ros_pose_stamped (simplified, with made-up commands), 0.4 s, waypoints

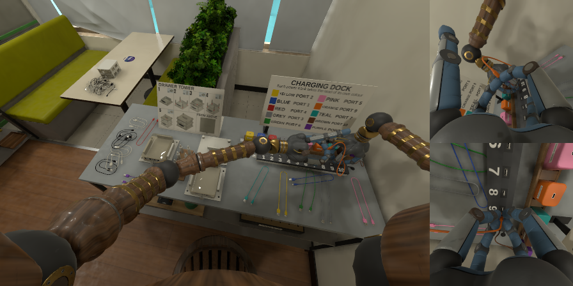R 572 -661 88, -4 4 -100, 62 -78 -5, 9, tips 0 -14 179, 16 0 179, 0 15 179, -15 -1 179. L 504 -485 280, -10 -100 0, -100 10 0, 0, tips 0 9 163, 124 0 174, 0 -10 163, -122 0 175. Base. Head 0 54. Camera 109 -5 883, 59 0 -81, 0 -100 0
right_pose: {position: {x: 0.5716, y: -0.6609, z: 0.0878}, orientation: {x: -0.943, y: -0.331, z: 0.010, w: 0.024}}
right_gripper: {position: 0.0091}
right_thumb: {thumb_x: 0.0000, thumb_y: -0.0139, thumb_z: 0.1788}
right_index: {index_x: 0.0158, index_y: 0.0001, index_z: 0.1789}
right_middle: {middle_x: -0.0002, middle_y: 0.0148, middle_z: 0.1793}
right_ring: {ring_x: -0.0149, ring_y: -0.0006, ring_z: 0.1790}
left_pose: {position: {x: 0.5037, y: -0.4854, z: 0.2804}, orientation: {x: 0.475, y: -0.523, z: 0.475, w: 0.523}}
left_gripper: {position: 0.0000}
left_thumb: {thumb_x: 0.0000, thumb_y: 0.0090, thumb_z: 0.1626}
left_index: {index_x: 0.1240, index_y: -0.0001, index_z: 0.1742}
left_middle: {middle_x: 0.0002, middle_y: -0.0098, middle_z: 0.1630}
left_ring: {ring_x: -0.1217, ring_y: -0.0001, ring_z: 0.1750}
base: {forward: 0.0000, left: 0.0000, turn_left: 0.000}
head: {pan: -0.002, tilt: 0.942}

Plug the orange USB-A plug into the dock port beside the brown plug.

right_pose: {position: {x: 0.5751, y: -0.6632, z: 0.0671}, orientation: {x: -0.939, y: -0.335, z: 0.014, w: 0.074}}
right_gripper: {position: 0.0000}
right_thumb: {thumb_x: 0.0000, thumb_y: -0.0076, thumb_z: 0.1753}
right_index: {index_x: 0.0042, index_y: -0.0019, index_z: 0.1723}
right_middle: {middle_x: -0.0022, middle_y: 0.0042, middle_z: 0.1735}
right_ring: {ring_x: -0.0023, ring_y: 0.0015, ring_z: 0.1723}
left_pose: {position: {x: 0.5046, y: -0.4860, z: 0.2799}, orientation: {x: 0.476, y: -0.524, z: 0.475, w: 0.523}}
left_gripper: {position: 0.0006}
left_thumb: {thumb_x: 0.0000, thumb_y: -0.0027, thumb_z: 0.1524}
left_index: {index_x: 0.1291, index_y: -0.0001, index_z: 0.1707}
left_middle: {middle_x: 0.0002, middle_y: 0.0086, middle_z: 0.1468}
left_ring: {ring_x: -0.1213, ring_y: -0.0001, ring_z: 0.1752}
head: {pan: -0.001, tilt: 0.943}
